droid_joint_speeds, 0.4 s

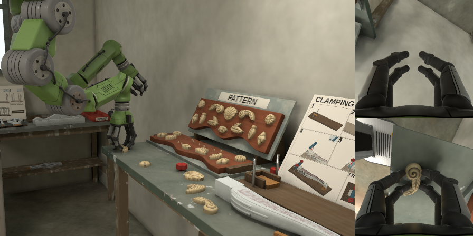R joints -34 -29 70 62 46 -128 65, 379 8 15, 0 1 -100, 96 26 0, 31, tips 19 -23 146, 18 23 146, -18 17 147, -18 -17 146. L joints 11 -15 62 83 37 -114 -40, 586 300 205, 59 12 -80, -37 92 -13, 19, tips 19 17 147, 18 -18 147, -18 -18 147, -18 17 147. Torso joints 749. Base. Camera -111 -1268 371, 50 85 -17, 87 -50 2

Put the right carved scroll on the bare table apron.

[0.02, -0.05, 0.16, -0.02, 0.10, -0.15, 0.08, 0.88, 0.000, 0.011, -0.004, 0.000, -0.015, -0.007, 0.000, -0.015, -0.008, 0.000, 0.013, -0.006, 0.00, 0.00, 0.00, 0.00, 0.00, 0.00, 0.00, 0.84, 0.000, 0.000, 0.000, 0.000, 0.000, 0.000, 0.000, 0.000, 0.000, 0.000, 0.000, 0.000, 0.000, 0.000, 0.000, 0.000]
